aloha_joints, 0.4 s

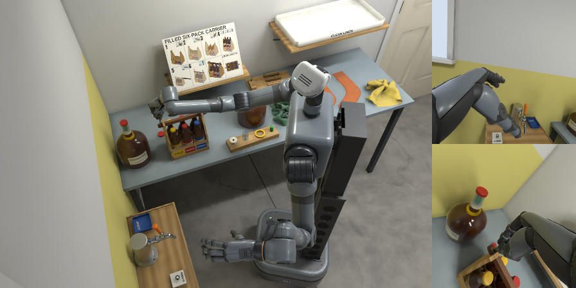R joints 61 12 -24 56 5 -85 56, 768 -142 296, 1 1 -100, 88 -47 0, 0, tips 17 37 123, 24 50 124, 6 55 125, -14 42 57. L joints -11 19 79 141 82 -87 32, 313 514 457, 70 -46 -55, -69 -64 -34, 96, tips 17 13 122, 29 -106 123, 6 -107 125, -18 -107 121. Torso joints 758. Base. Camera 160 993 1565, 17 -61 -77, -98 -20 -6
[-0.188, 0.328, 1.381, 2.463, 1.438, -1.519, 0.551, 1.00, 0.017, 0.013, 0.122, 0.029, -0.106, 0.123, 0.006, -0.107, 0.125, -0.018, -0.107, 0.121, 1.061, 0.202, -0.413, 0.984, 0.086, -1.488, 0.975, 0.00, 0.017, 0.037, 0.123, 0.024, 0.050, 0.124, 0.006, 0.055, 0.125, -0.014, 0.042, 0.057, 0.758, 0.000, 0.000, 0.000]

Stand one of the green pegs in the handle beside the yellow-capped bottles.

[-0.188, 0.328, 1.380, 2.462, 1.437, -1.519, 0.551, 1.00, 0.017, 0.013, 0.122, 0.029, -0.106, 0.124, 0.006, -0.107, 0.125, -0.018, -0.107, 0.121, 1.013, 0.205, -0.444, 1.034, 0.030, -1.471, 1.002, 0.00, 0.018, 0.048, 0.120, 0.024, 0.046, 0.123, 0.006, 0.046, 0.120, -0.013, 0.041, 0.057, 0.758, 0.000, 0.000, 0.001]
